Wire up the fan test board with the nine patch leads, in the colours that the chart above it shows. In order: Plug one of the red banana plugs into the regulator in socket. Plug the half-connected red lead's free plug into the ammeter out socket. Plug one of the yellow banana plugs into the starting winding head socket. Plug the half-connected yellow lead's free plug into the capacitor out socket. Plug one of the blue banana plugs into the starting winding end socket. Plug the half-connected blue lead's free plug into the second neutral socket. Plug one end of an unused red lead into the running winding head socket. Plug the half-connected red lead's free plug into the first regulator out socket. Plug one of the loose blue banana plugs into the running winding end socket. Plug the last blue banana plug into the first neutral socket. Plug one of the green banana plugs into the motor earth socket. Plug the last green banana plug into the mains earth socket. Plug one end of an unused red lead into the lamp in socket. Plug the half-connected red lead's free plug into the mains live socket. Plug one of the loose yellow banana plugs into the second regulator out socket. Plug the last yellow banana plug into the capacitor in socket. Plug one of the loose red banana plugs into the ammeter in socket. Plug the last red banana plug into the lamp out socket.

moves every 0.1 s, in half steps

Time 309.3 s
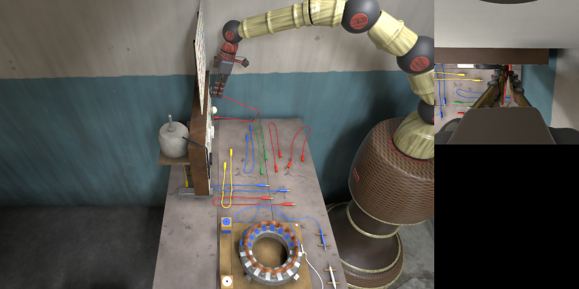C547 R493692505476597499497501600008e604596469

hold
hold
R486490502502502506514
R494492500502500504500
R502496499501500502500
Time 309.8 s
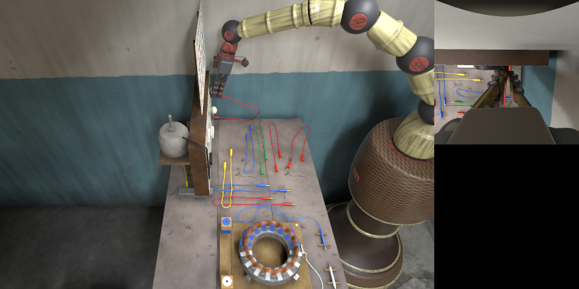C547 R493692505477597499498500600008e604596469

R504496498
hold
hold
R503496497
hold
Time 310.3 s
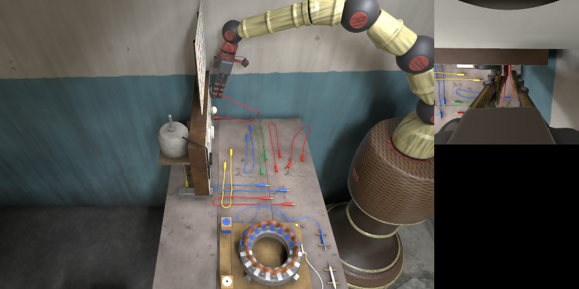C547 R493692505476597499497500600022e605595469

hold
hold
R516480496
R527468487498506501500
R535478449498530501500
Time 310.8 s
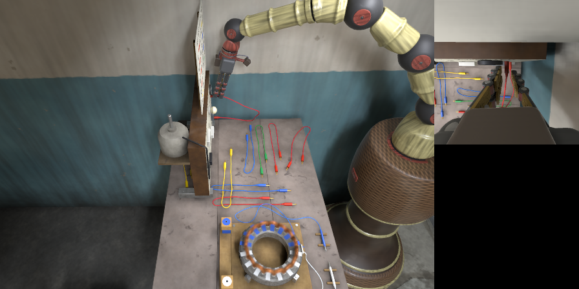C547 R495690504476597499498500600022e608592468

R537506405496556502500
R530532378496570502500
R522546372496576502500
R515558377494580500500
R512562385492582501500
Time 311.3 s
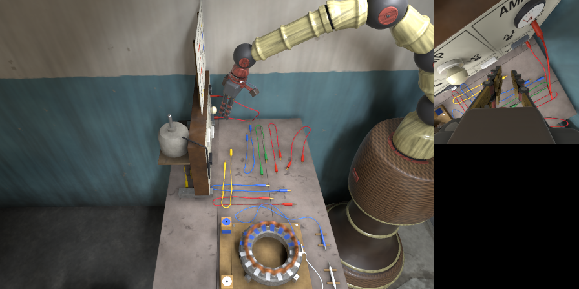C547 R502698475478597511558504582022e612585451

R506564394491582504500
R499568403491582504500
R492570411490582506500
R487578421490580508500
R487588436490568508500
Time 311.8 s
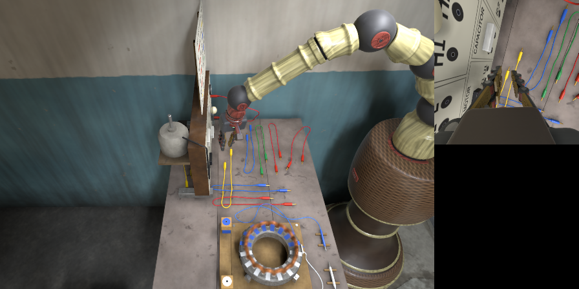C547 R501718449486597519597511520022e602596437

R489596453494552507500
R497580476495530504500
R500554494497512503500
R503522503
Re482510499
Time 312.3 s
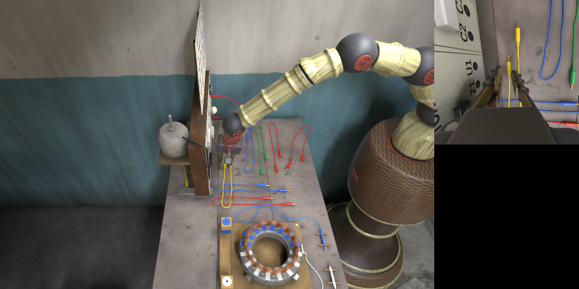C547 R499737442488597520599514494022e594607433

R503496501
hold
R501498502
hold
R502496504
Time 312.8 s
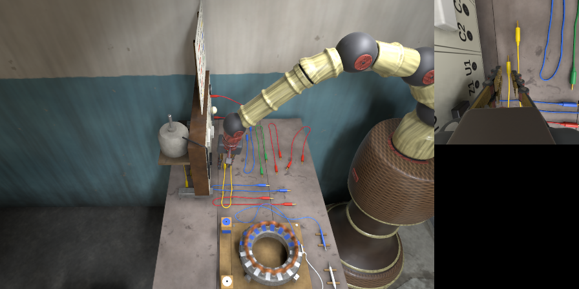C547 R499737442488597520599514494022e594607433

R500494506
hold
hold
hold
R503502503500500496500
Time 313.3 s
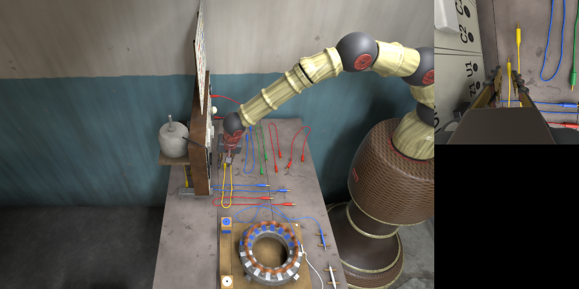C547 R499736443488597520599514494022e594607434

R506508504500500489500
R506518504498500490500
R505522502500502494500
R505518502
R503510501500500500500
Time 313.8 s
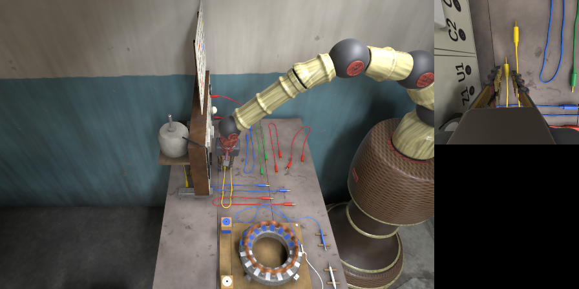C547 R499741443494598520600507493022e590612434

R503502501
hold
hold
R503500501500500500478
hold
hold
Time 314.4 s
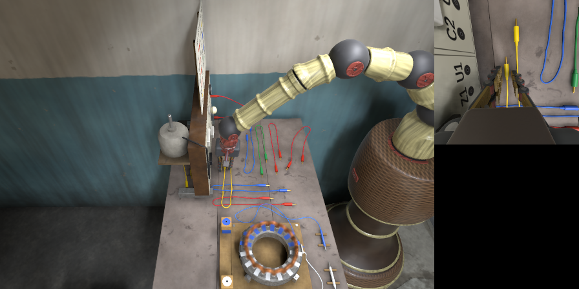C547 R499742443494598520600507494022e590612434

hold
hold
hold
R505498502
hold
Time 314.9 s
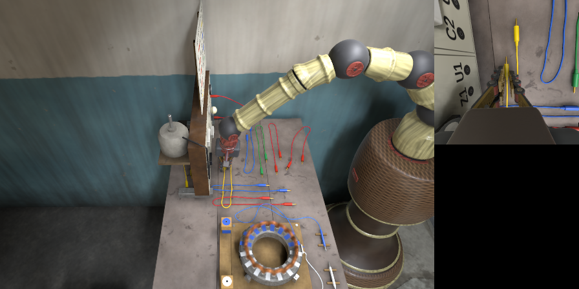C547 R499742443494598520600507494010e590612434

hold
hold
hold
hold
R503478503
R503460503499494498500
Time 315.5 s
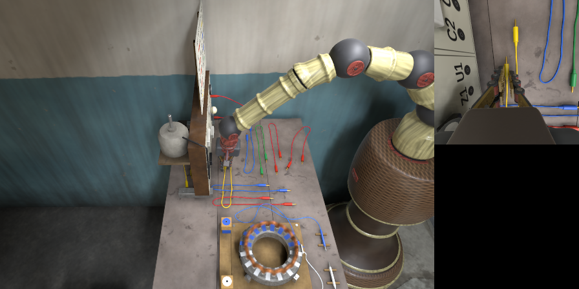C547 R500740443494598520600507494009e590612434

R503446501499468498500
R507450501501442497500
R510468503502428499500
R512486502503424497500
R513494499503422497500
